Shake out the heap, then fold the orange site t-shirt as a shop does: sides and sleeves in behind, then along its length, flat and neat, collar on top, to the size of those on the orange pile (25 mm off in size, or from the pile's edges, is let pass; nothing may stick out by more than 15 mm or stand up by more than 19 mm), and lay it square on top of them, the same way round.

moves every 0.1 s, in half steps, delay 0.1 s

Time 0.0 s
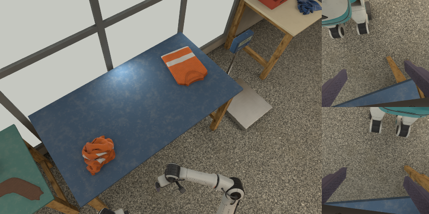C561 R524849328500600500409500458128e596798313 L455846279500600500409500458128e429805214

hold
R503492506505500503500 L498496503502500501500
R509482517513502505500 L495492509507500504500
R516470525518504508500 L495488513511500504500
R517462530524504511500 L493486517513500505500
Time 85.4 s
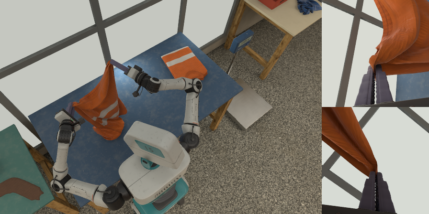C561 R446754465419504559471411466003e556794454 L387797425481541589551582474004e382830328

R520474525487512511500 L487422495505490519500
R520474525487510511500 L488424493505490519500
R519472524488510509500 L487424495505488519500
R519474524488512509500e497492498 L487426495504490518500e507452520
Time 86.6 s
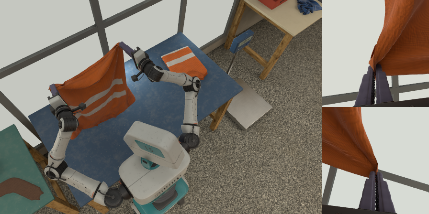C561 R458739480434507575487401497003e552786451 L379750422449519584519598489004e386799336

R515482515492506507500 L493446496504494514500
R513484514493506508500 L493450496504494514500
R513486514494508506500 L493454496503494511500e511478509
R511486513493508505500 L493458496503494511500
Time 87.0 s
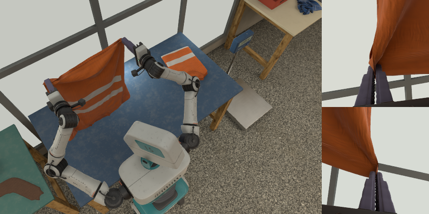C561 R461735484437508578492400504003e551784450 L377739421443512581510599492004e388793337

R509488512493506505500 L496464495503494511500
R506492506 L497478496
hold
hold
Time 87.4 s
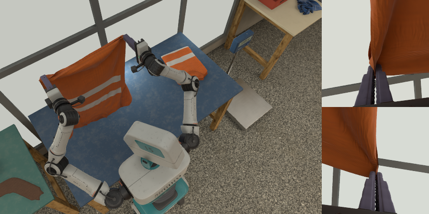C561 R463733486440509579495400508003e550783449 L376733420440508580505600493004e389791337

hold
hold
hold
hold
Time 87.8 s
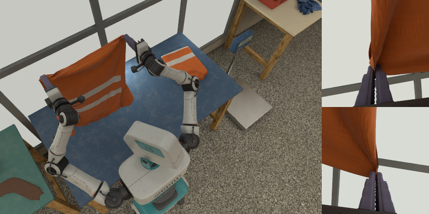C561 R463733486440509579495400508003e550783449 L376733420440508580505600493004e389791337

hold
hold
hold
hold
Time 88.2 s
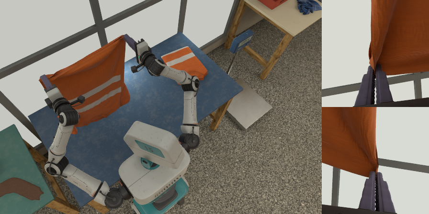C561 R463733486440509579495400508003e550783449 L376733420440508580505600493004e389791337

hold
hold
hold
hold
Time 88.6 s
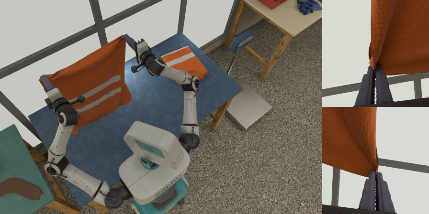C561 R463733486440509579495400508003e550783449 L376733420440508580505600493004e389791337

hold
hold
hold
hold
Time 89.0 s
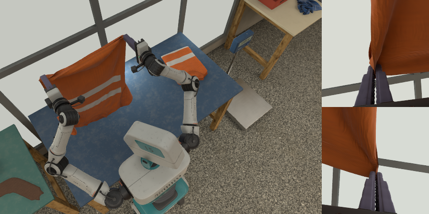C561 R463733486440509579495400508003e550783449 L376733420440508580505600493004e389791337

hold
hold
hold
hold
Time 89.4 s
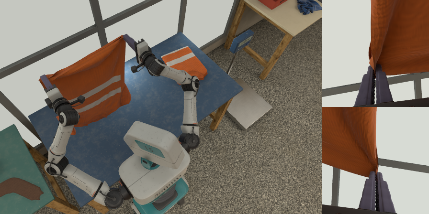C561 R463733486440509579495400508003e550783449 L376733420440508580505600493004e389791337

hold
hold
hold
hold
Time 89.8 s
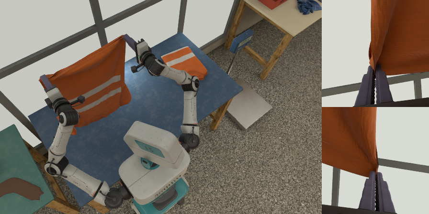C561 R463733486440509579495400508003e550783449 L376733420440508580505600493004e389791337

hold
hold
hold
hold
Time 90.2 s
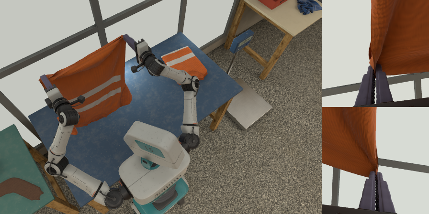C561 R463733486440509579495400508003e550783449 L376733420440508580505600493004e389791337

hold
hold
hold
hold
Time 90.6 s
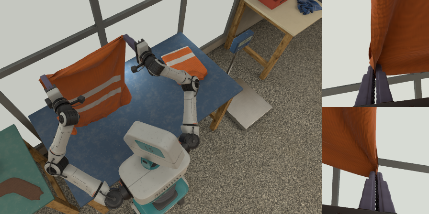C561 R463733486440509579495400508003e550783449 L376733420440508580505600493004e389791337

hold
hold
hold
hold
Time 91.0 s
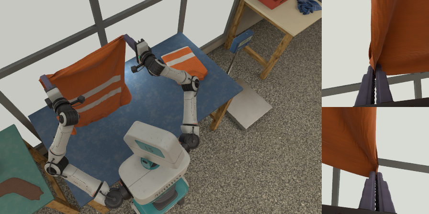C561 R463733486440509579495400508003e550783449 L376733420440508580505600493004e389791337

hold
hold
hold
hold
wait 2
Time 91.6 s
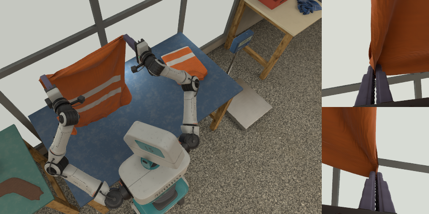C561 R463733486440509579495400508003e550783449 L376733420440508580505600493004e389791337

hold
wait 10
R499500502502498501500 L499500502500502500500
R494500510503492504500 L491500509503508502500
R488500521506484506500 L483500518507516504500
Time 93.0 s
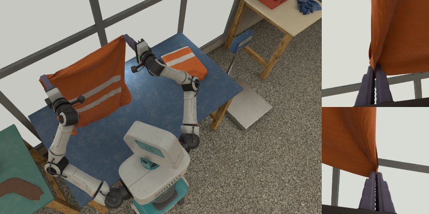C561 R463733486439508579495400507003e551784450 L376733421441508581505600494004e388792337

R483502530508476507500 L477500524509524505500
R482500531509474509500 L475500527510528506500
R486500529509476509500 L477500524510526506500
R487500523509480509500 L481500517509520505500
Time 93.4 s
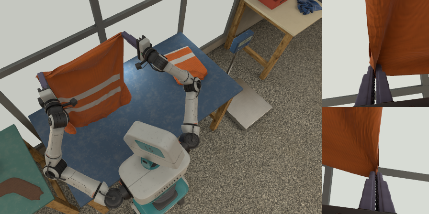C561 R459733492426501567500400501003e556793453 L371733426456501590501600500004e385800334

R493498512506488506500 L491498509505510503500
hold
L501498498502500501500
hold
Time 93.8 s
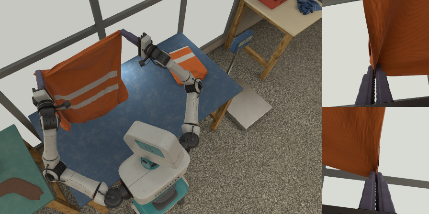C561 R458733495421496561503400497003e557795454 L369733428463497593499600503004e384802333

hold
hold
R500432500 L500432500
R500376500 L500374500
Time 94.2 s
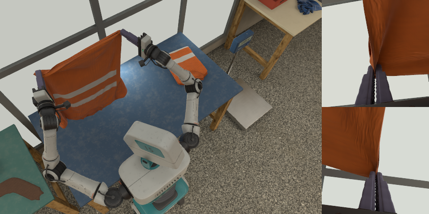C561 R458732495421496562503400498003e554791453 L369732428462497593499600503004e386798334

R503406495 L505404496
R504478497 L505478496
R499570506 L498570503e472564493
R498642508 L494640506e450624474
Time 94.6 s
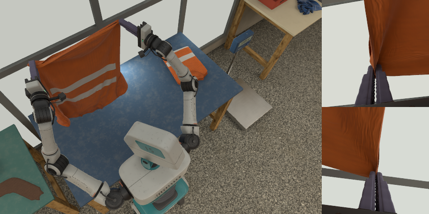C561 R458718494421496562503400497003e552788451 L370718427462496593499600503004e388793336

R498656503 L496654503e455628461
R500594496 L504592497
R503512495 L504510497
R503414499 L501414498
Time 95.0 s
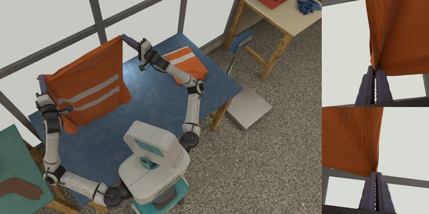C561 R458742495421495562503400497003e561801455 L369742428462496593498600504004e382809331

R502354501 L500354500
R502388497 L502388497
R502464497 L503464495
R498566503 L496568503e476562489
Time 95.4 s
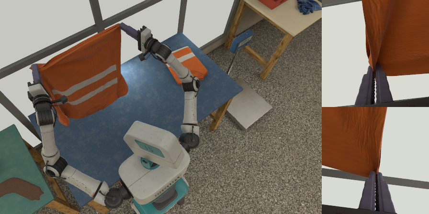C561 R458720494421497561503400498003e551787451 L370720427463497593499600503004e388792336

R498650508 L494650506e455628466
R498644503 L498644503e464620462
R500572496 L503570499
L503514495
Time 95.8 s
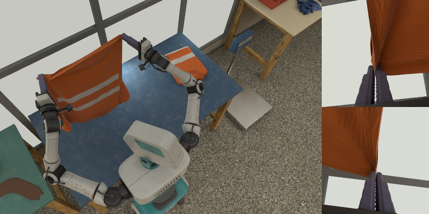C561 R458745495421495562503400497003e563803455 L369745428462496593498600504004e381813330

hold
hold
hold
R500500500
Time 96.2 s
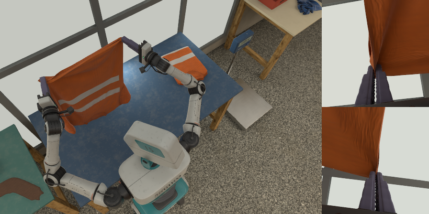C561 R458745494421496561503400498003e563803455 L369746428463497593499600503004e381813330

hold
hold
L500498500
hold
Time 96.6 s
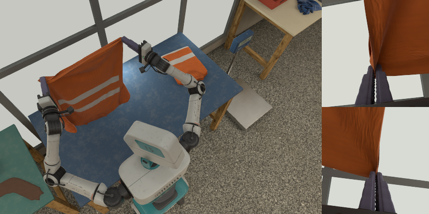C561 R458745494421496562503400497003e563803455 L369745428463497593499600503004e381812330

hold
hold
hold
hold
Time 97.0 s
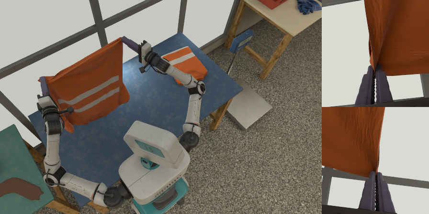C561 R458745494421496562503400497003e563803455 L369745428463497593499600503004e381812330

hold
hold
hold
hold
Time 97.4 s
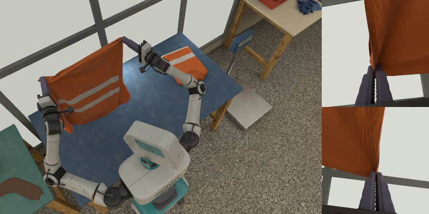C561 R458745494421496562503400497003e563803455 L369745428463497593499600503004e381812330

hold
hold
hold
hold
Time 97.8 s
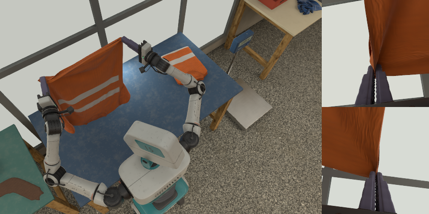C561 R458745494421496562503400497003e563803455 L369745428463497593499600503004e381812330

hold
hold
hold
hold
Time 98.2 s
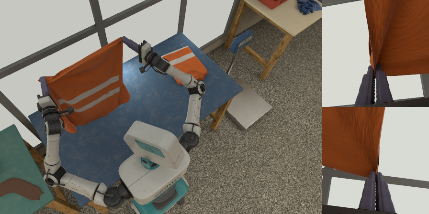C561 R458745494421496562503400497003e563803455 L369745428463497593499600503004e381812330

hold
hold
hold
hold
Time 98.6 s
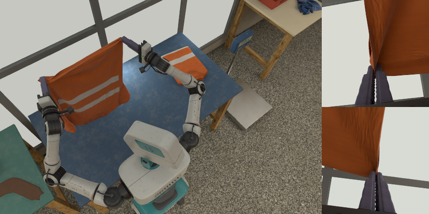C561 R458745494421496562503400497003e563803455 L369745428463497593499600503004e381812330

hold
hold
hold
hold
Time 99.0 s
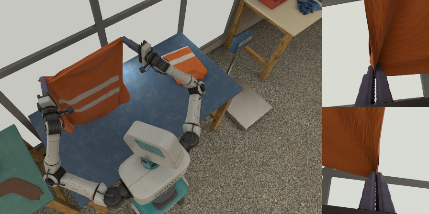C561 R458745494421496562503400497003e563803455 L369745428463497593499600503004e381812330

hold
hold
hold
hold
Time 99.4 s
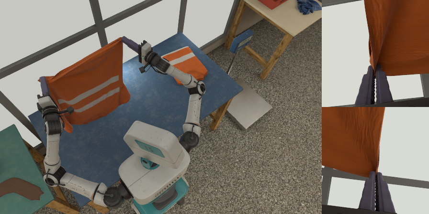C561 R458745494421496562503400497003e563803455 L369745428463497593499600503004e381812330

hold
hold
hold
hold
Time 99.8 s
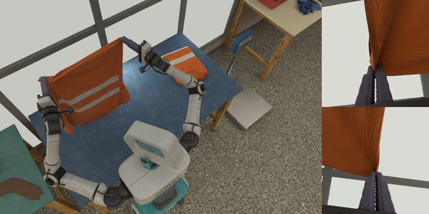C561 R458745494421496562503400497003e563803455 L369745428463497593499600503004e381812330

hold
hold
hold
hold
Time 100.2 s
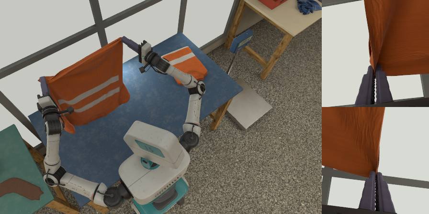C561 R458745494421496562503400497003e563803455 L369745428463497593499600503004e381812330

hold
hold
hold
hold
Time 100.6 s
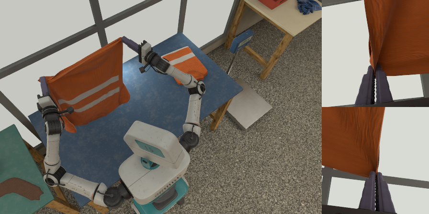C561 R458745494421496562503400497003e563803455 L369745428463497593499600503004e381812330

hold
hold
hold
hold
